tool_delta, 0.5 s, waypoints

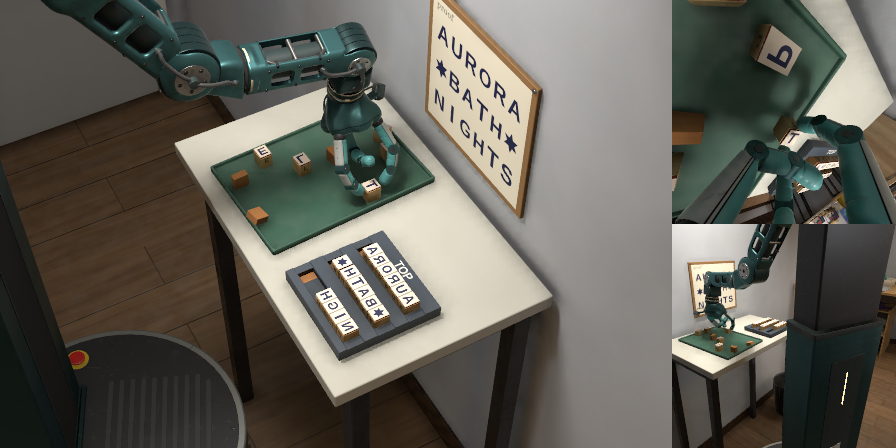R 20 1323 1282, 23 88 -42, 43 -48 -76, 39, tips 0 29 107, 23 13 153, -24 14 153. Base. Camera 1357, -2 74 67, 100 2 0

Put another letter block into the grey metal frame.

R500498504500500500493t500500500i491495501m509495501 B500500500
